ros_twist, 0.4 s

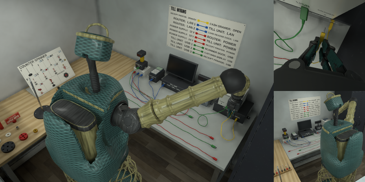R 696 -613 119, 6 -2 -100, -11 -99 1, 11. Base. Camera -583 -715 1314, 62 44 -65, 56 -83 -3

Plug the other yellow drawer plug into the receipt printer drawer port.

twist: {linear: {x: 0.014, y: 0.006, z: 0.002}, angular: {x: 0.00, y: 0.00, z: 0.00}}
gripper: {position: 0.000}
cmd_vel: {linear: {x: 0.000, y: 0.000}, angular: {z: 0.000}}
